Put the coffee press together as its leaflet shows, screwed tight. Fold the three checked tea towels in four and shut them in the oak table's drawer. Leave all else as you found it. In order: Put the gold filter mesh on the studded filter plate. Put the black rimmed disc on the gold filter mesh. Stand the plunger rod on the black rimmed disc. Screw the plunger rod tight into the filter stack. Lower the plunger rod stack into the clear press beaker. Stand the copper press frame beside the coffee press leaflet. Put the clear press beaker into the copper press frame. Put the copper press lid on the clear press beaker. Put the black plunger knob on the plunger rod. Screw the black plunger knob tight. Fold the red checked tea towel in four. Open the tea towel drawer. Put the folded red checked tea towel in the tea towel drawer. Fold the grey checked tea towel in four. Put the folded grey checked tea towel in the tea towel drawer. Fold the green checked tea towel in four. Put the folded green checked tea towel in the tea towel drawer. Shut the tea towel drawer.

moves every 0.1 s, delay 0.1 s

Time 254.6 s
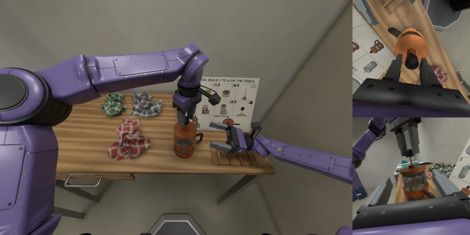C545 R535599324403482517518500598094e631568254 L509586329500600500435500424042e434534293 E500545

L500501500500433500500
L500501500500433500500
L499501500500432500500
L499501500501432500500
L500501500501432500500
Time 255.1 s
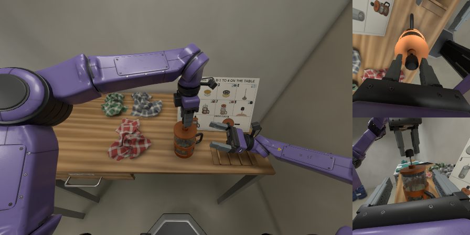C545 R535599324403482517518500598094e631568254 L509586329499600500530500405042e434534293 E500545

L500501499500432500500
L500501499500433500500
L500501500500433500500
L500501500500433500500e501496497
L500501500500432500500
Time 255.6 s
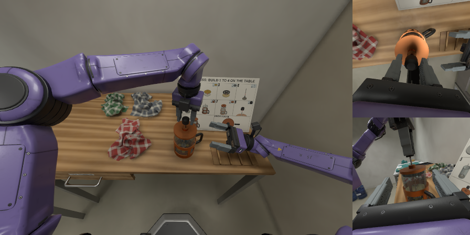C545 R535599324403482517518500598094e631568254 L509586329499600500597500475042e434534292 E500545

L500500500500432500500
L500500500500432500500
L500501500500432500500
L500501500500433500500
L500501499500433500500
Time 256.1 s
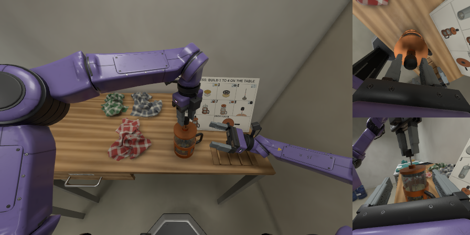C545 R535599324403482517518500598094e631568254 L509586329500600499572500569042e435532291 E500545

L500501500500433500500
L500501500500432500500
L499501500500432500500
L499501500500432500500
L499501500500436500500
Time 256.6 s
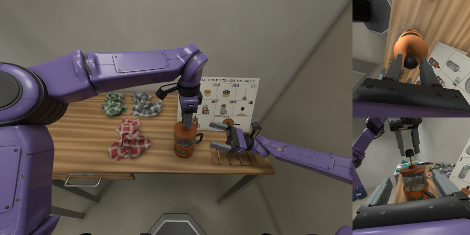C545 R535599324403482517518500598094e631568254 L509586329500600500480500598042e435531290 E500545

L500501500500455500500e503495496
L500501500500477500500
hold
L500500499500499500460
L500500500500500500460
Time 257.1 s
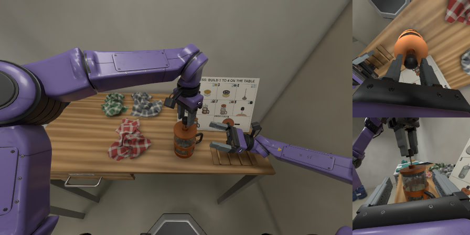C545 R535599324403482517518500598094e631568254 L509586329500600500435500576042e435530289 E500545

L500501500500500500460
L500501500500500500490
L500501500500500500490
L500503500500500500490
L500504500500504500500
L500504500500519500500
L499504500500537500500
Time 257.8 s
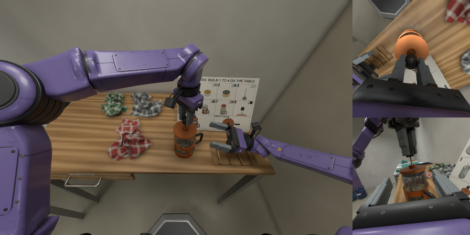C545 R535599324403482517518500598094e631568254 L510586329500600500436500577028e435530289 E500545

L499504500499551500500
L499504500499556500500
L500504500500557500500
L500504500500557500500
L499504500500557500500
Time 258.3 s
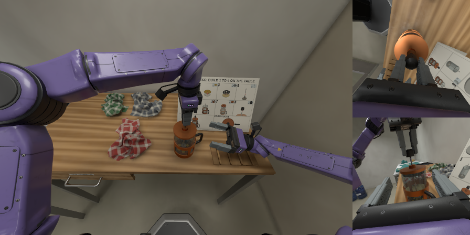C545 R535599324403482517518500598094e631568254 L509586329501600500497500600028e435531290 E500545

L499504501500557501500
L499504501500557501500
L500504501500558501500
L500504501500558500500
L499504501500557500500
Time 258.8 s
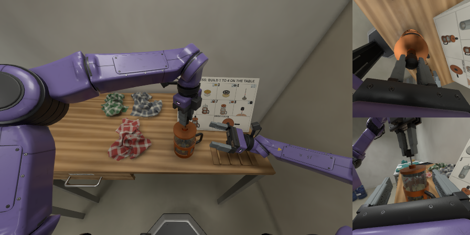C545 R535599324403482517518500598094e631568254 L509586329500600500573500568028e434532292 E500545

L499504501500557500500
L499504501500557501500
L500504501500557501500
L500504501500557501500
L500504501501557500500
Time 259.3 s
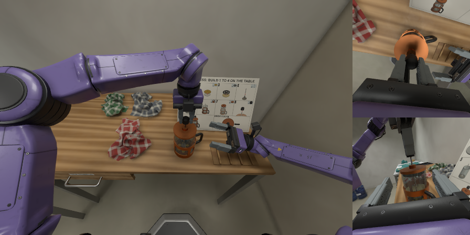C545 R535599324403482517518500598094e631568254 L509587329500600499600500491028e434533292 E500545

L500504501500558500500
L500504501500558500500
L500504501500558500500
L500504501501557500500
L500504500501557500500
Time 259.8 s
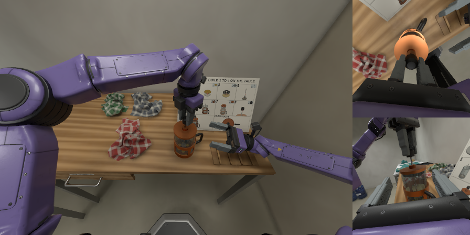C545 R535599324403483517518500598094e631568254 L509587329500600500559500419028e434534293 E500545

L500504500501557500500
L500504501500557500500
L500504501500557500500
L500504501500557500500
L501504500500558500500
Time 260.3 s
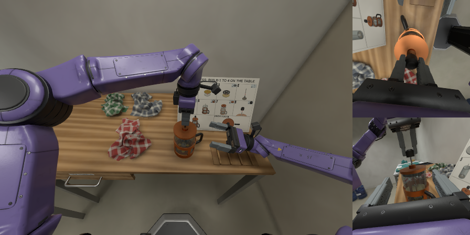C545 R535599324403483517518500598094e631568254 L509587329500600500479500402028e434535293 E500545

L501504500500558500500
L501504500500558500500
L500504500500557500500
L500504500500557500500
L500504500500557500500
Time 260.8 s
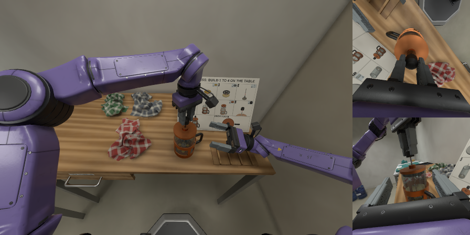C545 R535599324403483517518500598094e631568254 L509587329500600500412500452028e434535293 E500545

L500504500500557500500
L500504500500554500500
L500504500500539500500
hold
hold
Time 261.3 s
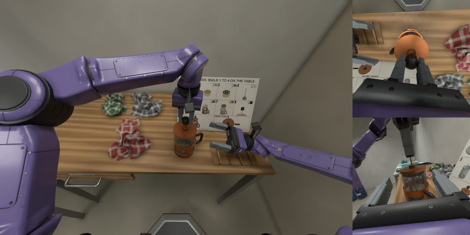C545 R535599324403482517518500598094e631568254 L509587329500600501404500528028e433536294 E500545

hold
hold
L500502500499501500514
L500501500499497500500
L500500500500479499500
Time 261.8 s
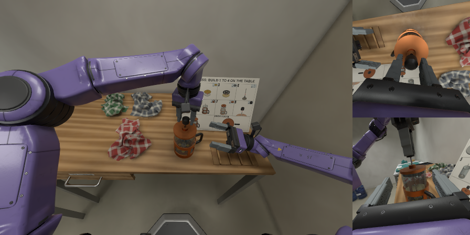C545 R535599324403483517518500598094e631568254 L509587329500600500406500534042e433536294 E500545

L500500500500458499500
L500500500501443500500e500496497
L499501500500437500500
L500501500500436500500
L500501499500436500500
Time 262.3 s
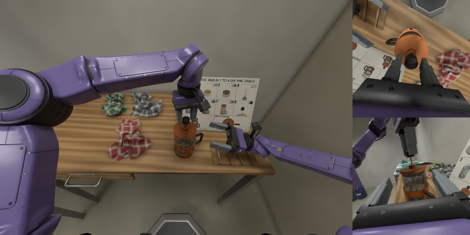C545 R535599324403482517518500598094e631568254 L509587329500600500406500467042e434535293 E500545

L500501500500436500500
L500501500500436500500
L500501500500436500500
L500501500500436500500
L499501500500436500500
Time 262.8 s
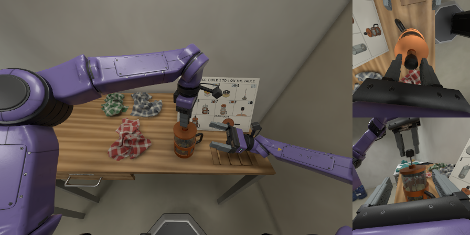C545 R535599324403482517518500598094e631568254 L509587329500600500473500404042e434535293 E500545

L499501500500436500500
L499501500500436500500
L500501500501436500500
L500501500501436500500e501496497
L500501499500436500500
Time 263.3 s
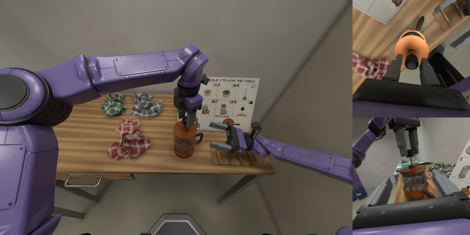C545 R535599324403483517518500598094e631568254 L509587329500600500563500422042e434534293 E500545

L500501499500436500500
L500501499500436500500
L500501500500436500500
L500501500500436500500
L500500500500436500500
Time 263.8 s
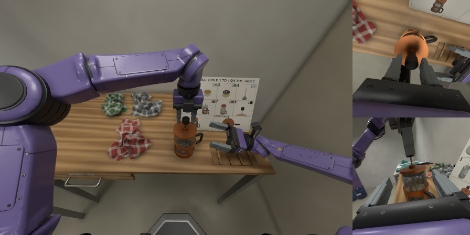C545 R535599324403483517518500598094e631568254 L509587329500600500600500507042e434533292 E500545

L500500500500436500500
L500501500500436500500
L500501500500436500500
L500501500500436500500e502495496
L500501500500436500500
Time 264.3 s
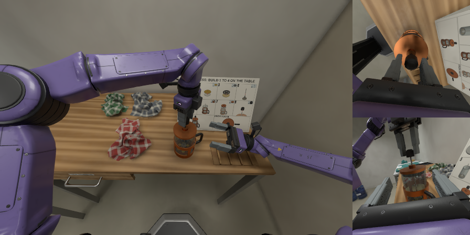C545 R535599324403482517518500598094e631568254 L509587329500600500551500586042e434532291 E500545

L500501500500436500500
L500501500500436500500
L500501500500436500500
L500501500500440500500
L499501500500457500500
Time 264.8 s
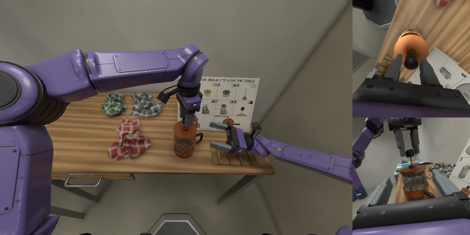C545 R535599324403483517518500598094e631568254 L510587329500600500459500591042e435531290 E500545

hold
hold
L500501500500499500460
L500501500500500500460
L500501500500500500471
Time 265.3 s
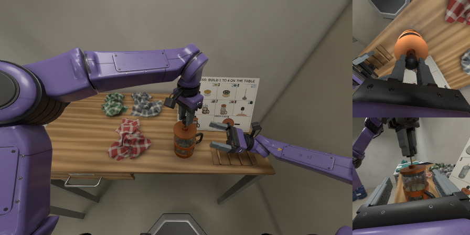C545 R535599324403483517518500598094e631568254 L509587329500600500435500576028e435530289 E500545

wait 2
L500502500
L500504499500503500500
L500504499500519500500
L500504500500537500500
L500504500499551500500
L500504500499556500500
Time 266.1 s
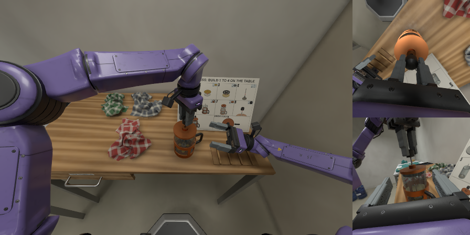C545 R535599324403482517518500598094e631568254 L509587329500600500450500586028e435530290 E500545

L500504500499557500500
L500504500500557500500
L500504500500557500500
L500504500499557500500
L500504500499558500500
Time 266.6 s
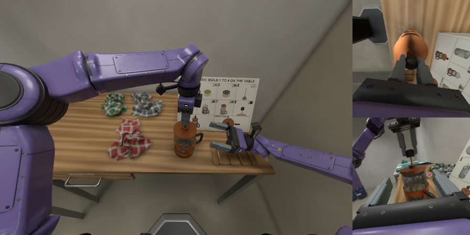C545 R535599324403483517518500598094e631568254 L510587329500600500530500595028e435532291 E500545

L500504500499558500500
L499504499500558500500
L499504499500557500500
L499504500500557501500
L500504500500557501500
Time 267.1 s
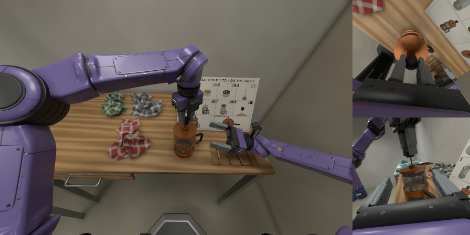C545 R535599324403482517518500598094e631568254 L509587329500600500592500540028e434533292 E500545

L500504500500557501500
L500504500500557501500
L499504500500557501500
L499504500500557501500
L499504500500558501500
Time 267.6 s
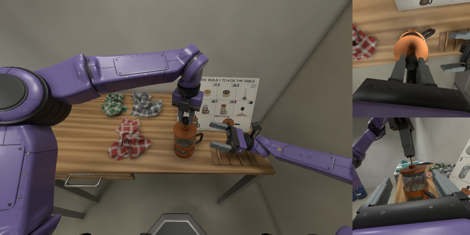C545 R535599324403482517518500598094e631568254 L510587329500600500591500458028e434534293 E500545

L499504500500558501500
L499504500500558501500
L499504500500557500500
L499504500500557500500
L500504501500557500500
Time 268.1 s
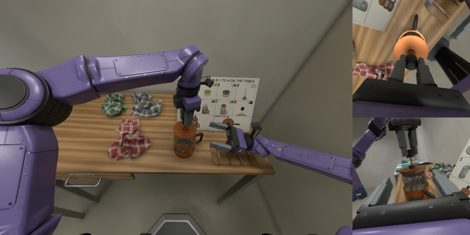C545 R535599324403482517518500598094e631568254 L509587329500600500536500407028e434535293 E500545

L500504501500557501500
L500504501500557501500
L500503500501557500500
L499503500500557500500
L499503500500558500500
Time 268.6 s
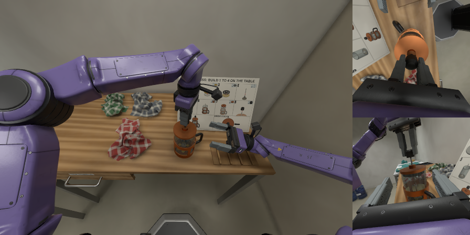C545 R535599324403482517518500598094e631568254 L509587329500600500447500415028e434535293 E500545

L500503501500558500500
L500503500500558500500
L500503500500557500500
L500503500500557500500
L500503500500554500500
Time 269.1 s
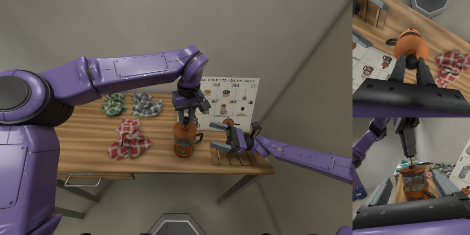C545 R535599324403482517518500598094e631568254 L509587329500600500401500484028e433535294 E500545

L500503500500538500500
L500503500500520500500
hold
hold
hold
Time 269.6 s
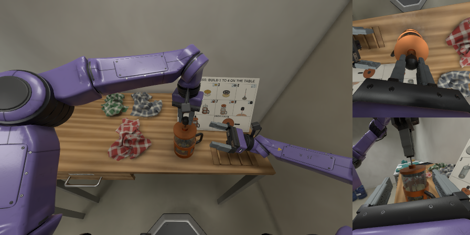C545 R535599324403482517518500598094e631568254 L509587329500600500406500533028e433536294 E500545

L500502500500501500514
L500501500500497500500
L500500501500479499500
L500499500500458499500e500496498
L500500500500443500500
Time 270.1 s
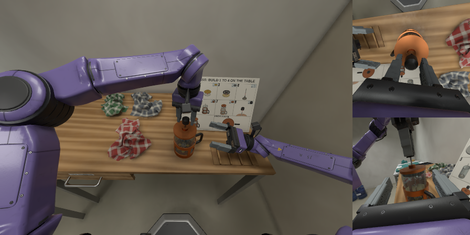C545 R535599324403483517518500598094e631568254 L509587329500600500404500528042e433536294 E500545

L499501500500437500500
L500501500500436500500
L500501500500436500500
L500501500500436500500
L500501500500436500500
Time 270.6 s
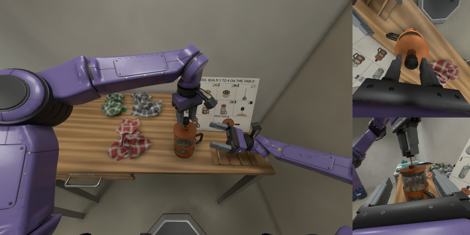C545 R535599324403482517518500598094e631568254 L509587329500600500419500442042e434535293 E500545

L500501500500436500500
L500501500500436500500
L499501500500436500500
L499501500501436500500
L499501499501436500500
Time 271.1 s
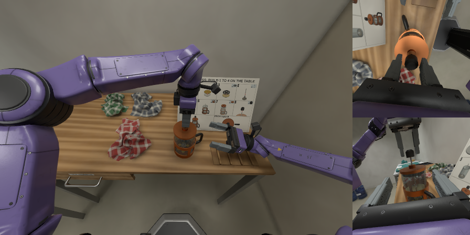C545 R535599324403482517518500598094e631568254 L509587329500600500501500400042e434535293 E500545

L500501499500436500500
L500501500500436500500
L500501500500436500500e502496497
L500501500500436500500
L500500499500436500500
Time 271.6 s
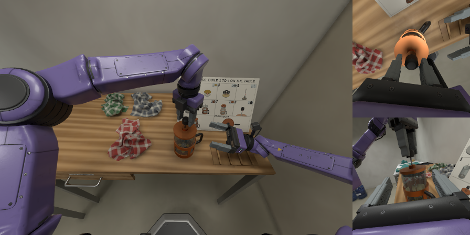C545 R535599324403483517518500598094e631568254 L509587329499600500583500444042e434534292 E500545

L500500500500436500500
L500501500500436500500
L500501500500436500500
L500501500500436500500
L500501500500436500500
